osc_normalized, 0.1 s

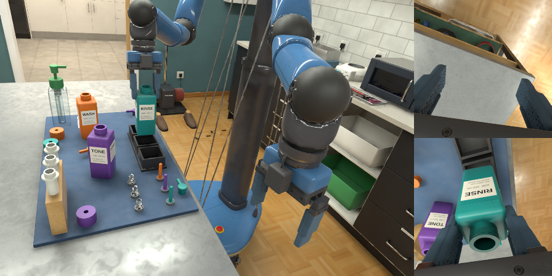R 497 144 202, 6 24 -97, -97 25 0, 55. L 491 681 187, 0 0 -100, 0 100 0, 94. Base. Camera 830 881 532, -54 -68 -50, -82 57 12

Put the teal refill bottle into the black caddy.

[-0.001, 0.005, -0.053, -0.002, 0.001, 0.024, -0.05, 0.000, 0.000, 0.000, 0.000, 0.000, 0.000, -1.00, 0.000, 0.000, 0.000]
